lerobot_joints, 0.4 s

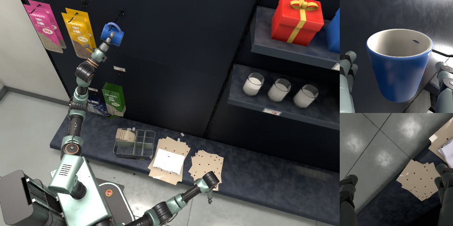R joints 57 0 58 0 -115 -90, 656 -237 515, 0 0 -100, 0 100 0, 126, tips 0 -75 146, 12 74 147, -12 74 147. L joints 69 65 106 30 -54 166, 493 542 1181, 82 29 49, -17 -70 69, 126, tips 0 76 145, 12 -74 146, -12 -74 146. Torso joints 242. Camera 206 -414 1989, 32 44 -84, 86 -51 6
{"right_j1.pos": 57.4, "right_j2.pos": -0.1, "right_j3.pos": 57.8, "right_j4.pos": -0.1, "right_j5.pos": -115.1, "right_j6.pos": -90.1, "right_grip.pos": 100, "right_thumb_x.pos": 0.0, "right_thumb_y.pos": -74.9, "right_thumb_z.pos": 145.6, "right_index_x.pos": 11.5, "right_index_y.pos": 73.6, "right_index_z.pos": 146.7, "right_middle_x.pos": -11.5, "right_middle_y.pos": 73.6, "right_middle_z.pos": 146.7, "left_j1.pos": 68.7, "left_j2.pos": 64.8, "left_j3.pos": 106.3, "left_j4.pos": 30.1, "left_j5.pos": -54.4, "left_j6.pos": 165.8, "left_grip.pos": 100, "left_thumb_x.pos": 0.0, "left_thumb_y.pos": 75.5, "left_thumb_z.pos": 145.5, "left_index_x.pos": 11.5, "left_index_y.pos": -73.5, "left_index_z.pos": 146.5, "left_middle_x.pos": -11.5, "left_middle_y.pos": -74.3, "left_middle_z.pos": 146.5, "t1.pos": 241.9}

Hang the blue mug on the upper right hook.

{"right_j1.pos": 57.4, "right_j2.pos": 0.0, "right_j3.pos": 57.7, "right_j4.pos": -0.1, "right_j5.pos": -115.1, "right_j6.pos": -90.1, "right_grip.pos": 100, "right_thumb_x.pos": 0.0, "right_thumb_y.pos": -74.9, "right_thumb_z.pos": 145.6, "right_index_x.pos": 11.5, "right_index_y.pos": 73.6, "right_index_z.pos": 146.8, "right_middle_x.pos": -11.5, "right_middle_y.pos": 73.6, "right_middle_z.pos": 146.8, "left_j1.pos": 70.0, "left_j2.pos": 60.9, "left_j3.pos": 107.0, "left_j4.pos": 27.7, "left_j5.pos": -58.1, "left_j6.pos": 164.2, "left_grip.pos": 100, "left_thumb_x.pos": 0.0, "left_thumb_y.pos": 74.7, "left_thumb_z.pos": 145.5, "left_index_x.pos": 11.5, "left_index_y.pos": -73.9, "left_index_z.pos": 146.3, "left_middle_x.pos": -11.5, "left_middle_y.pos": -74.3, "left_middle_z.pos": 146.2, "t1.pos": 241.9}
